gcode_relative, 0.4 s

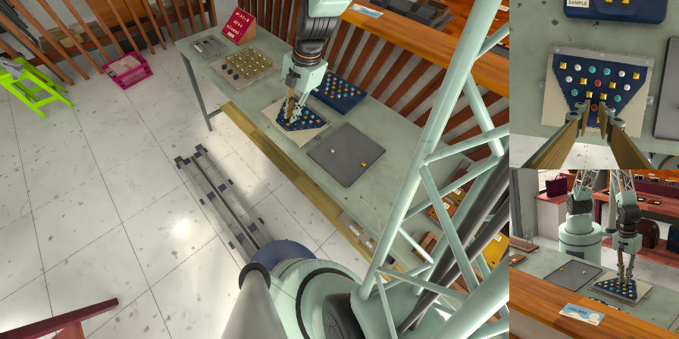R 581 393 903, 0 0 -100, -34 -94 0, 21. Camera 34 243 1457, 38 24 -89, 52 -85 0

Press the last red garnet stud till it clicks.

G91 G1 X0.0 Y-0.2 Z7.6 A0.0 B0.0 C0.0 S0.2
